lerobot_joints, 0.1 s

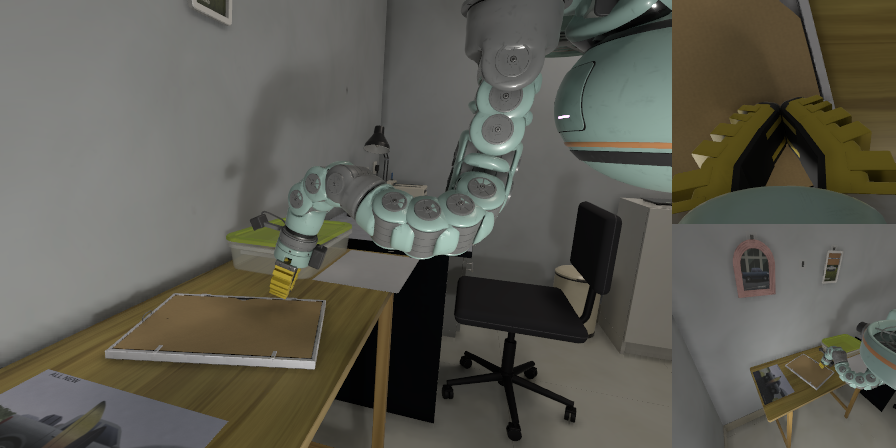R joints -2 4 -26 30 -55 -33 -31, 603 42 54, 32 -5 -95, 13 -99 9, 0. Torso joints 567. Camera 284 684 327, 31 -93 -20, -95 -32 3
{"j1.pos": -2.4, "j2.pos": 3.5, "j3.pos": -25.6, "j4.pos": 30.1, "j5.pos": -55.0, "j6.pos": -33.2, "j7.pos": -30.7, "grip.pos": 0, "t1.pos": 566.8}

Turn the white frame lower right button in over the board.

{"j1.pos": 5.8, "j2.pos": 3.9, "j3.pos": -24.5, "j4.pos": 29.0, "j5.pos": -52.6, "j6.pos": -32.9, "j7.pos": -27.8, "grip.pos": 0, "t1.pos": 566.8}
